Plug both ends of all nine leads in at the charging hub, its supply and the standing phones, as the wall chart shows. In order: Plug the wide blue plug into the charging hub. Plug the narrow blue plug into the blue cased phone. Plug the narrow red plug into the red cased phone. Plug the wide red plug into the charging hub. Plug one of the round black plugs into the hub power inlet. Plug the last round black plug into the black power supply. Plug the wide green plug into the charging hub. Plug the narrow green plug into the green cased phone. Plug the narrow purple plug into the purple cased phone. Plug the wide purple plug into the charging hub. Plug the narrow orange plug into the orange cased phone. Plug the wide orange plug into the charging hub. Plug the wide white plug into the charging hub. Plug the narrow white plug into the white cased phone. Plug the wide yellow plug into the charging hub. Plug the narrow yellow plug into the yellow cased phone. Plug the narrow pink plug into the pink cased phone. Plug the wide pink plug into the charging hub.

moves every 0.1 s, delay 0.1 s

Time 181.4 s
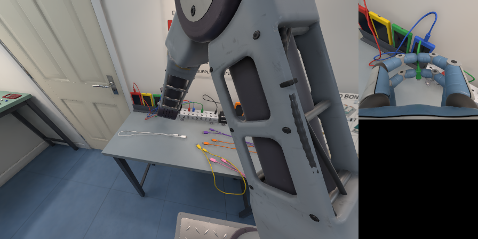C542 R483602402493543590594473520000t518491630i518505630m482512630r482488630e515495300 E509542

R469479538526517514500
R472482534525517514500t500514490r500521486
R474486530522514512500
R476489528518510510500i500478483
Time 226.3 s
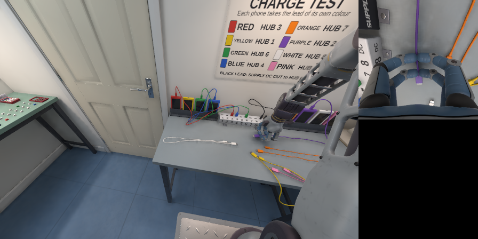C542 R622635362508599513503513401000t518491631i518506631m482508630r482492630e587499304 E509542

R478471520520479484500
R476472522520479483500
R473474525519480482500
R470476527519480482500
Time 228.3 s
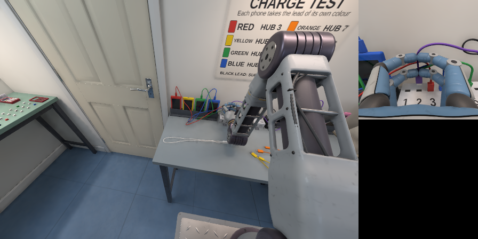C542 R582613404517494598598502483000t518491631i518506631m482508630r482492630e568523330 E509542

R501503500
hold
R500501500
hold
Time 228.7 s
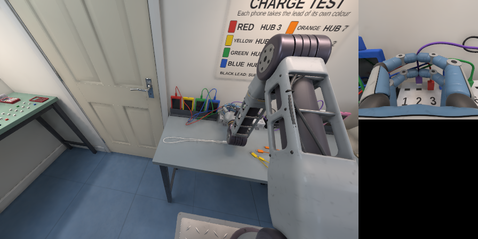C542 R582614405517494598598502483000t518491631i518505631m482508630r482492630e568524331 E509542

R500501500
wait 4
R500502500498499501500
R499504501496499501500
R499505500495499501500
R499507500
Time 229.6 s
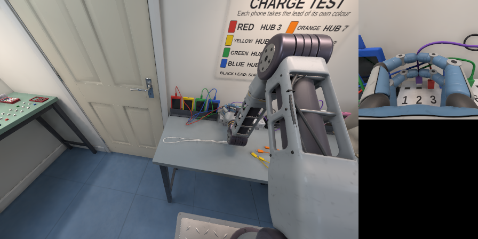C542 R582615405516497599599503484000t518491631i518506631m482508630r482492630e568524331 E509542

R500507500
R500507501
R500506500
R500508500i500493496m500495497r500506497
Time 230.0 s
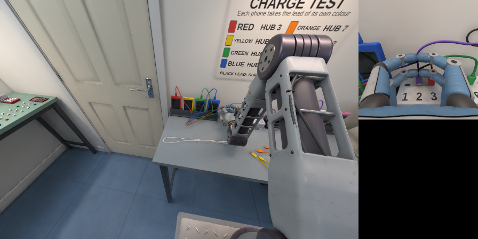C542 R581617405516499599599503484000t518491631i518505631m482508630r482492630e568524331 E509542

R500508500t500505497i500492496m500494497
R500509501i500491495m500493496r500507496
R500511500t500506497m500492496r500508496
R500513500t500507496i500490494m500491495r500509495
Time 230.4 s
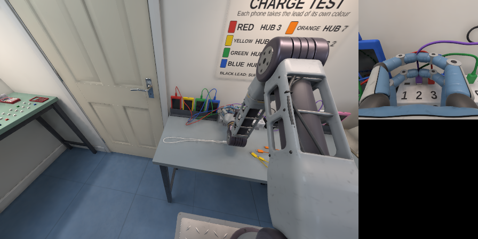C542 R582619405516499599599503484000t518491631i518505631m482508630r482492630e569526332 E509542

R500511500t500507495i500489493r500510495
R500501501500500500500t500508494i500488492m500490494r500511494
Ri500487492m500489494
R500501500500500500500t500509494i500487491m500488493r500512493
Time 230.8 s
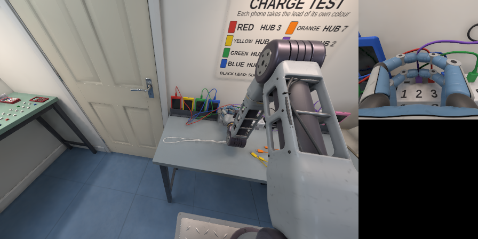C542 R581620405516499599599502484000t518491631i518505631m482508630r482492630e569527332 E509542

Ri500486491m500487493r500513493
Rt500510493i500485490m500486492r500514492
Rt500511493i500484489m500486491r500515491
Rt500511492m500485490r500515490
R500501500t500507494i500488491m500489492r500511492
Rt500495498i500504497m500503498r500497498
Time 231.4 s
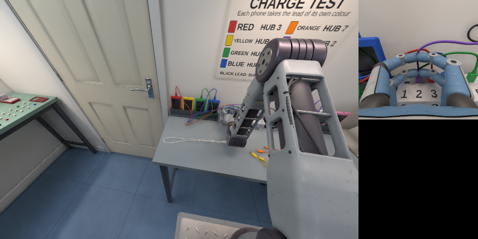C542 R581619405516499599599502484000t518492631i518505631m482508630r482492630e568527332 E509542

R500500499t500482499i500521499m500518500r500481500
R500500498t500478502i500526501m500523501r500477501
R499499494t500481502i500524501m500524501r500476501
R498498490t500491501i500512500m500512500r500488500
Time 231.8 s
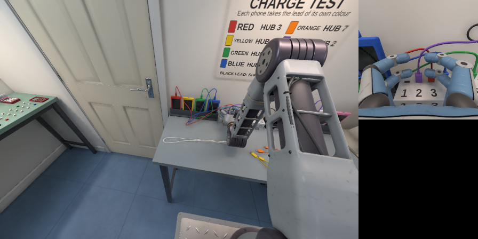C542 R581619404516499599599502484034t518474631i518523631m482524630r482476631e568526332 E509542

R500495485498500501500i500504500m500507500r500496500
R503490481496501503500m500501500
R510483481491503508500m500499500
R516480484485505515500t500501499
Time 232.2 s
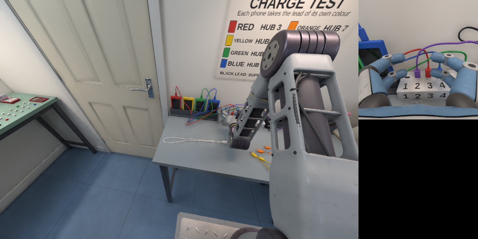C542 R582617398517503598598505483047t518468632i518531631m482533630r482468631e569522329 E509542

R523478484482508521500
R529480482482510523500
R533484479483513522500
R537488476483515522500
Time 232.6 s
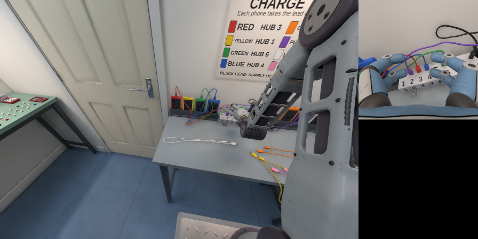C542 R592610390523531592591526468046t518469631i518531631m482531630r482469631e570501313 E509542

R538493472483517522500
R539498468483519522500
R537505466482520522500
R536510464482521522500
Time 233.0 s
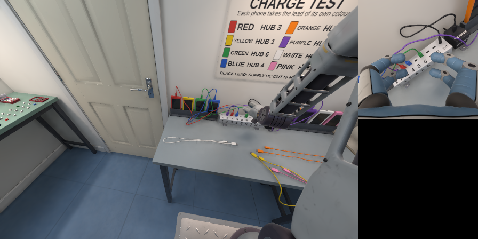C542 R607609378530559575569541441046t518469631i518531631m482531630r482469631e572488295 E509542

R534514463482521521500
R531518463481522520500
R527522464481522520500
R524524465481522520500
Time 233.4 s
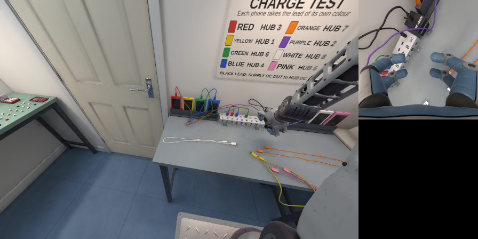C542 R620615363527583549535538415046t518469631i518531631m482531630r482469631e576484287 E509542

R522526467480522519500
R520526470479522518500
R514525477480520516500
R509522483481517515500
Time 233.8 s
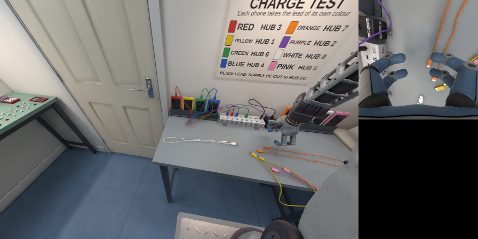C542 R628627348511598514495515401046t518469631i518531631m482531630r482469631e587491292 E509542

R505517489484514512500
R502511495488510508500
R500507498493506504500
R500505500
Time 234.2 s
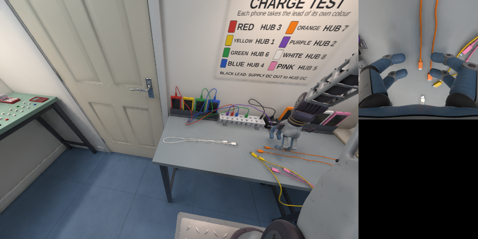C542 R629632345500600497480497402046t518469631i518531631m482531630r482469631e592497297 E509542

R500503500
R500502500
hold
R500501500
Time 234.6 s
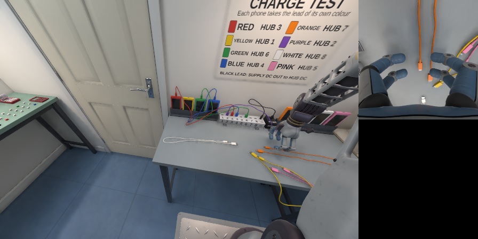C542 R629633345499600495479495402046t518469631i518531631m482531630r482469631e593499299 E509542

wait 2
R500501500t500499500
R498505499t500502500i500496500m500496500r500504500
R497511497t500503500i500495500m500495500r500505500
R496514497500501500500i500495500r500505500
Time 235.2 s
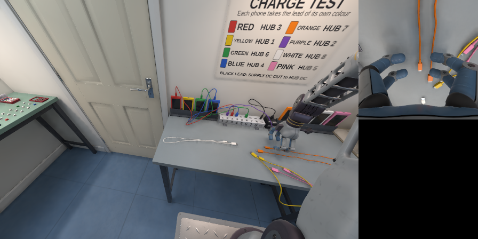C542 R629635344499600495479495402044t518470631i518529631m482530630r482470631e594499299 E509542

R496515497t500505500i500495500m500495500r500505500
R496514498t500505500i500495500m500495500r500505500
R497513498i500495500m500495500r500505500
R499511499t500503500i500495500m500495500r500505500
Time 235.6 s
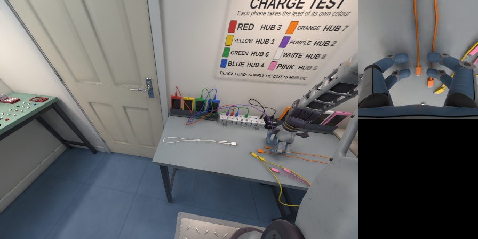C542 R627640343499600495478495403032t518475631i518523631m482524630r482476631e595502301 E509542

R500509500t500502500i500495500m500495500r500505500
R500506500t500503500i500495500m500495500r500505500
Rt500503500i500495500m500495500r500505500
R500503499t500504500i500495500m500495500r500504500
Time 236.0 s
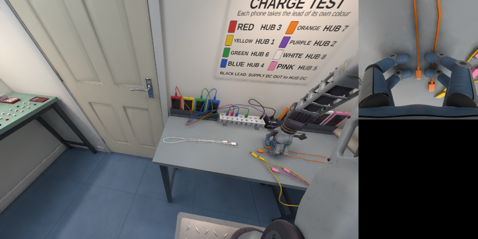C542 R627643343499600496478496403023t518478630i518518631m482518630r482482630e596503303 E509542

Ri500495500m500495500r500504500
Rt500504501i500495500m500495500r500504501
Rt500504501i500495500m500495500r500504501
Rt500504501i500495500m500495500r500504501
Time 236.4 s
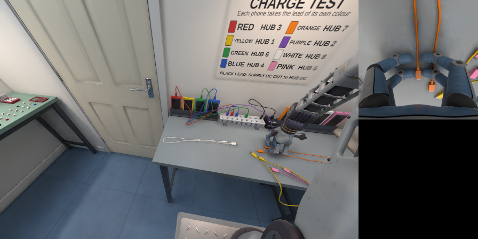C542 R628643343499600496478496402013t518483630i518512631m482513630r482486630e596503303 E509542

Rt500504501i500495500m500501500r500499501
Rt500504501i500495500m500501500
R499503499t500504500i500495500
Rt500504501i500495500
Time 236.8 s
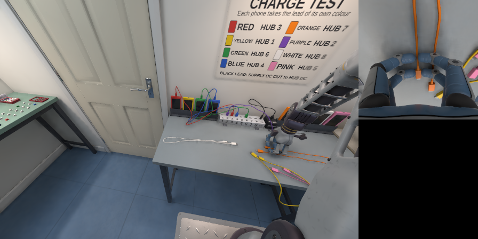C542 R628643343499600496478496402003t518488630i518507631m482513631r482486630e596503303 E509542

Rt500504501i500495500
Rt500504501i500495500
Rt500504500i500498500
R499503499499500501500t500503498i500493496m500494497r500506498
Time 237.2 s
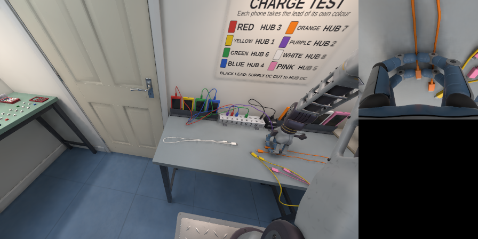C542 R628643343500600496478496403000t518490631i518505632m482513631r482486631e596503303 E509542

Rt500509493i500485489m500485491r500514492
Rt500514490i500478483m500479486r500521487
Rt500515490i500477482m500479486r500521486
hold
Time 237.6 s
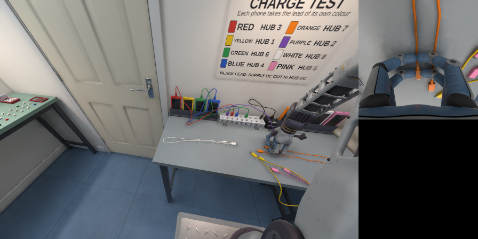C542 R627643343499600495478495403000t518490630i518504631m482511629r482487630e596504303 E509542

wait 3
R501492501502499498500
R503481503505496496500
R507472508510489490500
R511471512514482486500
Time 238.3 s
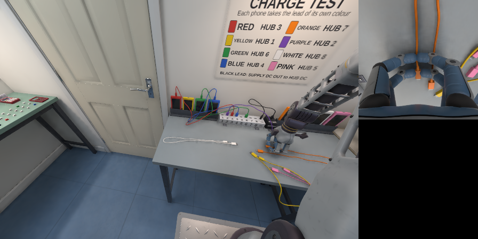C542 R628640344502600498480499402000t518491631i518504631m482511630r482487630e594501301 E509542

R514469517517478483500
R518468520517478482500
R521467523517479481500t500515489
R524466524517480480500r500522486
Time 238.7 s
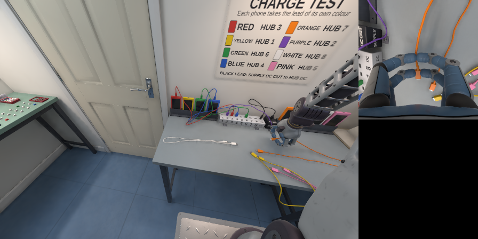C542 R634628351521595523510521403000t518491631i518504631m482511630r482487630e588492292 E509542

R527465526518480479500m500479486
R528464528518481479500
R529465530517481479500
R530466530517482478500
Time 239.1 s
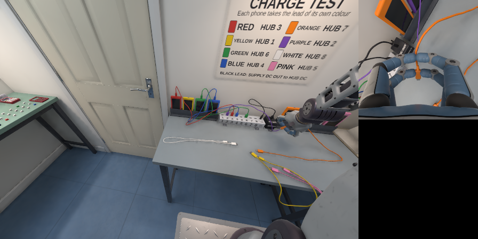C542 R645613362535578552544535417000t518491631i518504631m482511630r482487630e588488287 E509542

R529468530517482477500
R528470529517483477500
R527473528517483477500i500478483
R525478526517483477500
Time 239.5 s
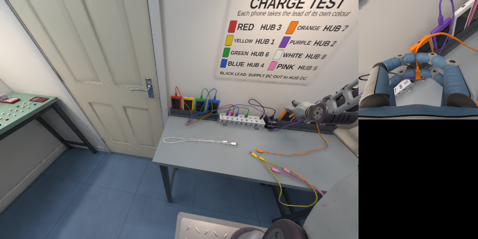C542 R658597377539548579576532443000t518490631i518503631m482511630r482487630e596493288 E509542

R522483524518483476500
R518488522518484477500
R514495517517486479500
R509500513515487482500
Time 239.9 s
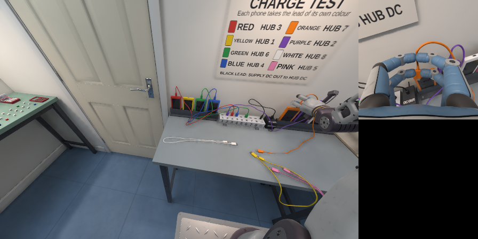C542 R665590386531520593592517466000t518490631i518503631m482511630r482487630e606501291 E509542

R505504508512490487500
R502505506508493491500
R501504503505497495500
R500505501
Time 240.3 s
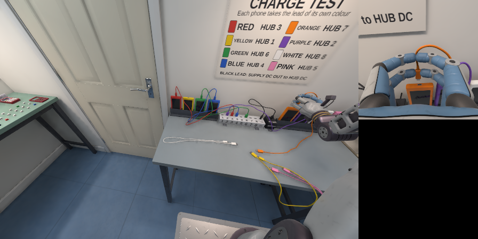C542 R667590390519499598598503482000t518490632i518503631m482511630r482487630e615513295 E509542

R500504500
R500504500
hold
R500501500
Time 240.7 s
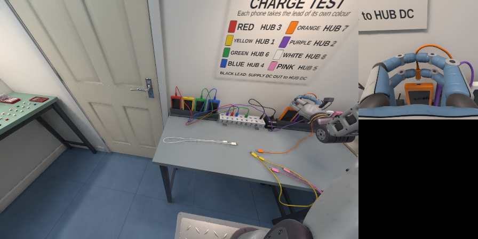C542 R667592391518497598598501482000t518490632i518503631m482511630r482487630e616515296 E509542

hold
R500501500
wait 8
R500502499501499499500
R500504498502499499500
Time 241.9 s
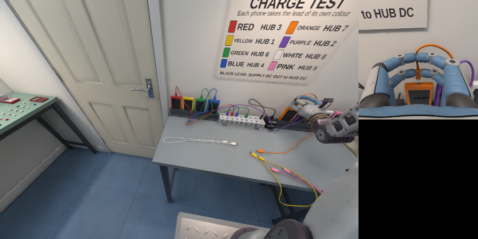C542 R667592391518497598598501482000t518490632i518503631m482511630r482487630e617515296 E509542

R500506498
R500506499
R500507500
R500507500
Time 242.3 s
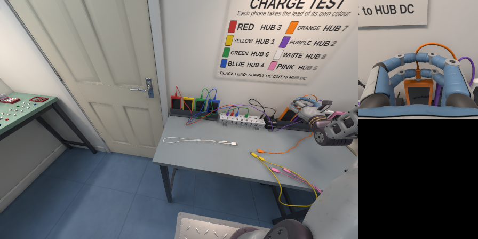C542 R667594390517495598599501483000t518490632i518503631m482511630r482487630e618517297 E509542

R499506500
R499508500
R500509500
R500511500
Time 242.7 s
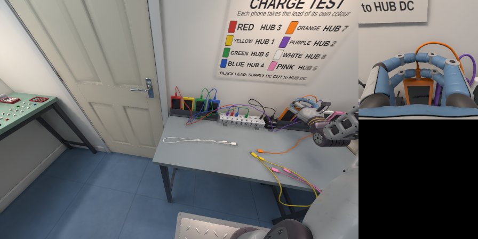C542 R667596390517494598599500483000t518490632i518503631m482511630r482487630e619519297 E509542

R500512500
R499513500499500500500
R499513500
R499515500
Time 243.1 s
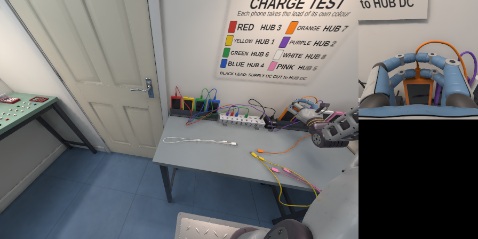C542 R668597390517494598599500483000t518490632i518503631m482511630r482487630e620521298 E509542

R499516500
R500500500500500500500
hold
R500499500500500500500t500516488m500478486
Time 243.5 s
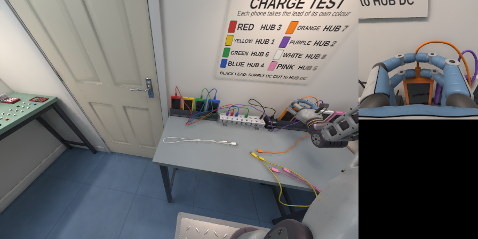C542 R667597390517494598599500483000t518490632i518503631m482511630r482487630e620521298 E509542

R500501500
hold
Ri500477482
Ri500479483m500480486r500521486
R499500499t501505494i500492492m500491493r500510493
R499500498t500489498i500514499m500509499r500493499
R499499498t500480499i500527499m500519500r500482500
